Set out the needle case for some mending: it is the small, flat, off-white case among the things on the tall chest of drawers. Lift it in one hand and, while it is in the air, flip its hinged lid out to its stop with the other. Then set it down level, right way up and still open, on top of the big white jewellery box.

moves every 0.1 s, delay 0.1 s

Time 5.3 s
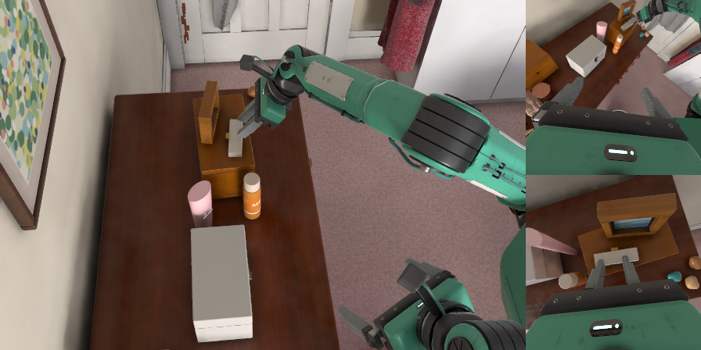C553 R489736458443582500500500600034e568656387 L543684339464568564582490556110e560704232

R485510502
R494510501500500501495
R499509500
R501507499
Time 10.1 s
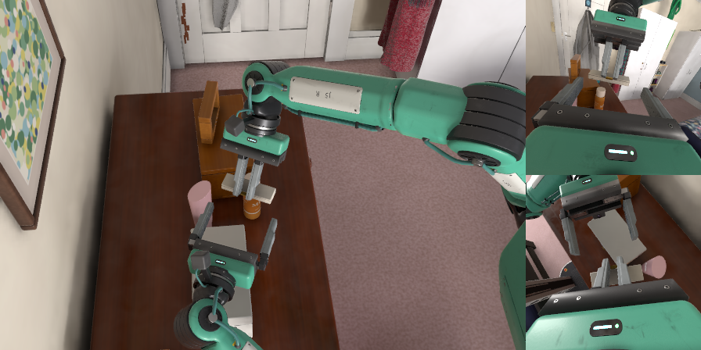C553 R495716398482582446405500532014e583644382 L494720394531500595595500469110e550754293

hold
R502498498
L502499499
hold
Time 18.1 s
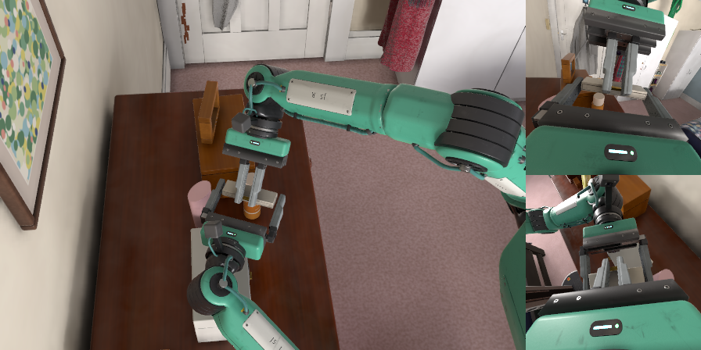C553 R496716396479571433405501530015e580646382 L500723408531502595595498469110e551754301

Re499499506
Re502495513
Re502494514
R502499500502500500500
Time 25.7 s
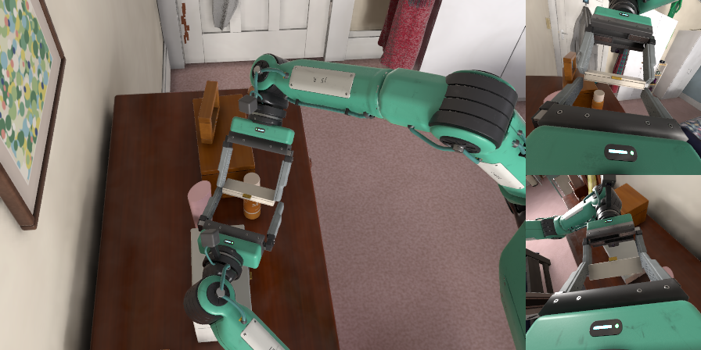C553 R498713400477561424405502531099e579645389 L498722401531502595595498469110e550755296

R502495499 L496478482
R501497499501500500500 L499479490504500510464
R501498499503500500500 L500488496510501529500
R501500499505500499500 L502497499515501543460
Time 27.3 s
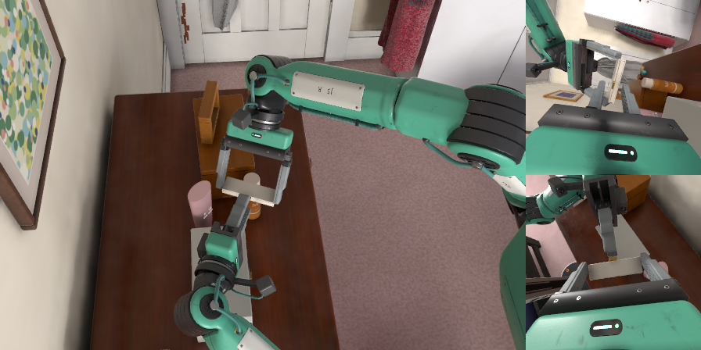C553 R497712399481579441405500531099e583644382 L496715396530502595502600497031e551754299

hold
hold
hold
hold
hold
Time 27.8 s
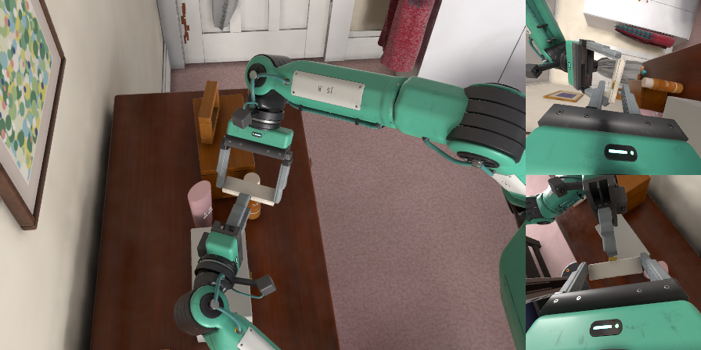C553 R497713399481579441405500531099e583644382 L497715396531502595502600497031e551754299

hold
L502499502501500501495
L503500506502500501489
L504500507502500501500
L504499505
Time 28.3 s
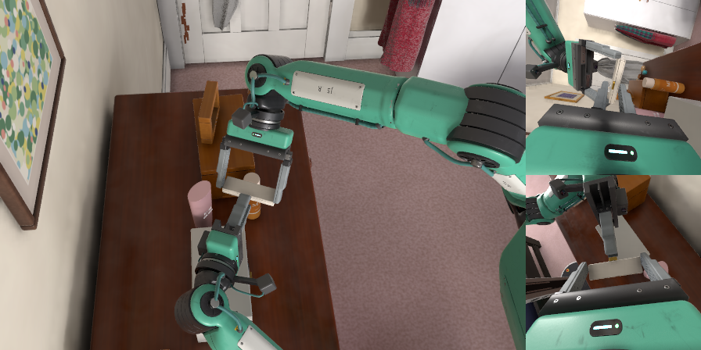C553 R497713399481579441405500531099e583644382 L497716398531501595501600499020e551755300

hold
hold
L502499499500500501480
hold
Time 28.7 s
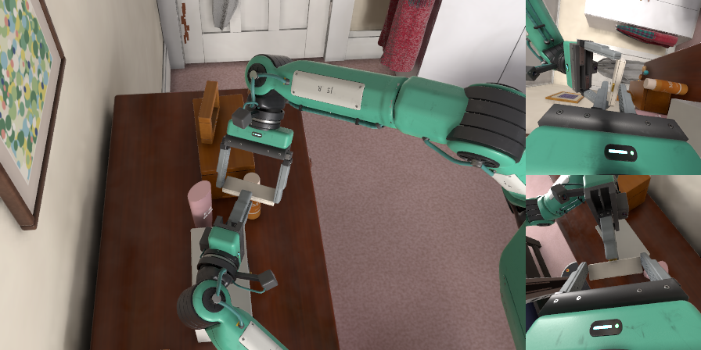C553 R497713399481579441405500531099e583644382 L497715399531501595500600499003e551755301

hold
L502499499
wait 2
R501499499500500500511
hold
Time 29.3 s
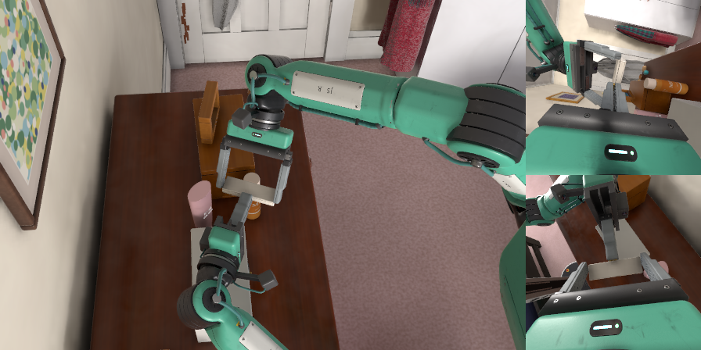C553 R497713399481579441405500531107e583644382 L497715399531501595500600499003e551755301

hold
hold
R504493503
R506483511
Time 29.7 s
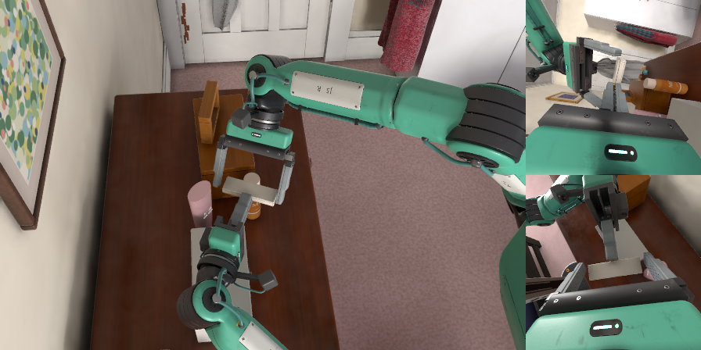C553 R497712400481579441405500531110e584644382 L497716399531501595500600499003e551754301

R508475517
R509471520
R508475517498508494500 L502499499497500490500
R504487508494523483500 L501499499491500473500
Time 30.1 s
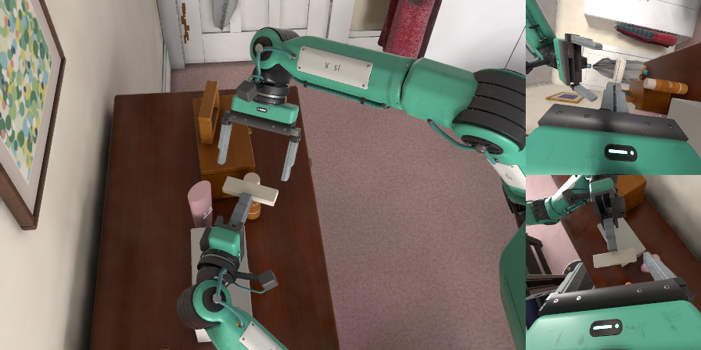C553 R500701408481579441406504535110e586641386 L498715399531501595505600498003e551755301

R501497500492534475500 L501499498487500461500
R500500497491538472500 L500499497485500457500
R501499497490539471500 L501499498485500456500
R502499499490538472500e494505498 L502498499485500457500e499496500
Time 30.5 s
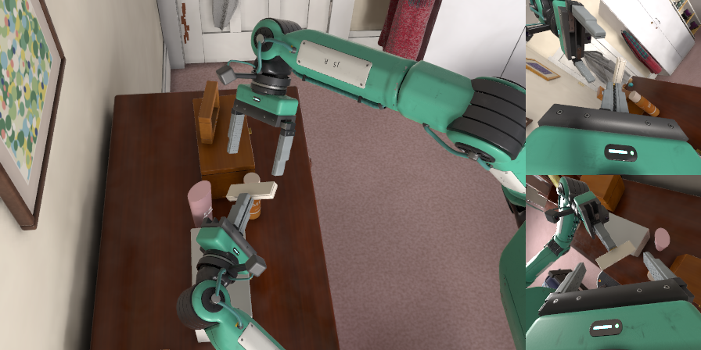C553 R500701408481579441453545576110e583644382 L497716399531500595567571478003e550753298

R503499500490539471500e496503501 L503498500485500456500
R503498500490539472500e497501503 L503499500485500456500
R502499499491538472500e496502501 L502499499485500457500
R501499498491538471500e496502502 L501498498485501456500
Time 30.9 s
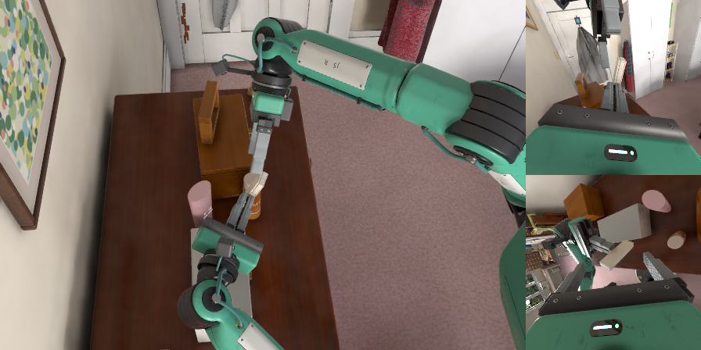C553 R500701408481579442522561576110e583644382 L498715399531500595595511469003e550752297

R501500498490530479500 L501498498488499466500
R503500499489516493500 L502497499494496483500
R505500499488506504500 L503496500498494496500
R507500499487503508500 L503495500500492500500
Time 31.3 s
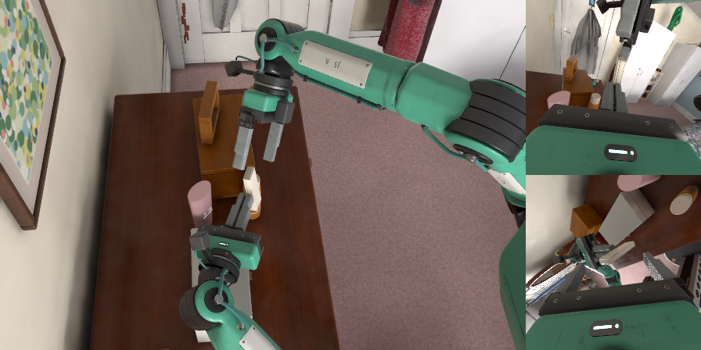C553 R501701408474570433542570557110e584642384 L497714399525501597596486475003e550753294

R507500500486503510500 L502494499500490500500
R506500499485503510500 L502494499500489500500
R505501498485503510500 L502494499500489500500
R504502497485503509500 L502493499500489500500
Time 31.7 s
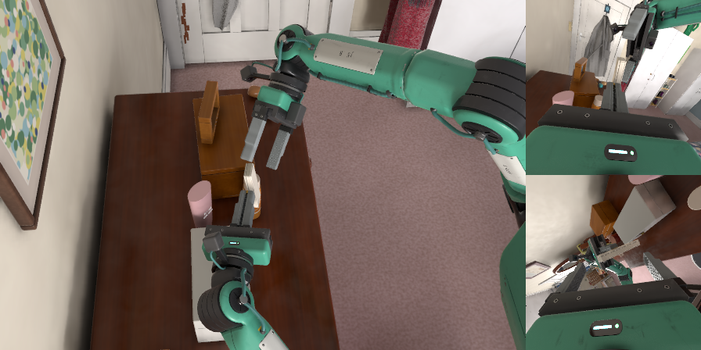C553 R503702408462549421534586538110e587639391 L498712399509501600599486491003e550756288

R504502496485503509500e493503511 L501494499500489501500
R504503494485503510500e490506507 L502494499500489501500
R503504492485503510500e491505511 L502494498500489500500
R503504492485503509500e492503518 L502493498500489500500
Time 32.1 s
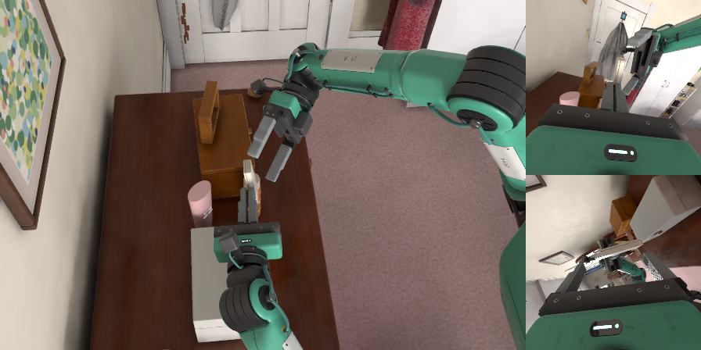C553 R504704406455528415524595518110e585640396 L498710399494501600599486506003e550757282

R503503493486502508500 L502494499499491500500
R503503494489502507500 L503495499499493500500
R502502496493502505500 L502497499500496500500
hold
